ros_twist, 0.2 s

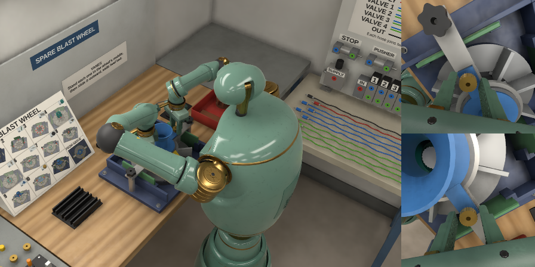R 383 -130 121, 1 0 -100, 90 -44 1, 35. L 404 58 122, 0 0 -100, 69 -72 0, 35. Base. Camera -318 1110 1438, 31 -66 -69, -88 -47 5

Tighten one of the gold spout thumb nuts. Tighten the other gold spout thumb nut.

right_twist: {linear: {x: 0.002, y: 0.001, z: 0.003}, angular: {x: 0.03, y: 0.04, z: -0.42}}
right_gripper: {position: 0.000}
left_twist: {linear: {x: 0.003, y: 0.008, z: -0.002}, angular: {x: -0.03, y: 0.03, z: -0.42}}
left_gripper: {position: 0.000}
cmd_vel: {linear: {x: 0.000, y: 0.000}, angular: {z: 0.00}}
